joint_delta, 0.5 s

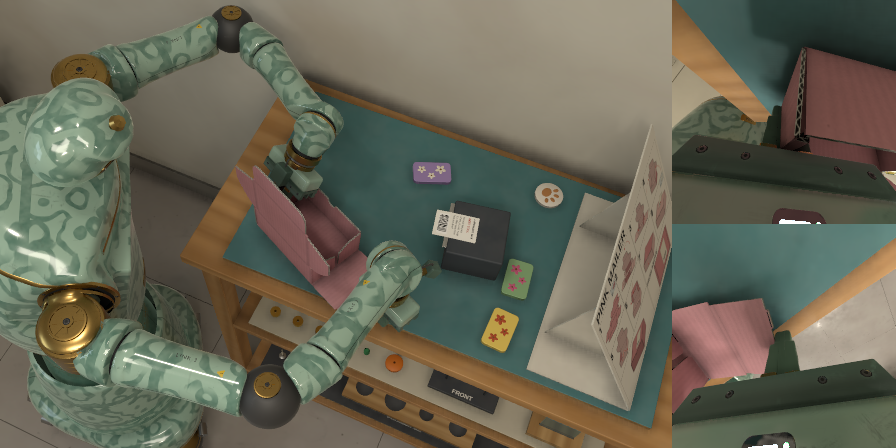R joints 109 32 -96 78 -120 105 -19, 617 -197 47, -1 -1 -100, 54 -84 0, 0. L joints 100 32 -89 98 -91 101 65, 437 65 54, -49 -31 -81, 53 -85 0, 9. Torso joints 185. Base. Camera 437 -708 1358, 8 48 -87, 99 -14 1

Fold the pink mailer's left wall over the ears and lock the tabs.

R557461487510519584507501 L481501494497491480496491 B500500500
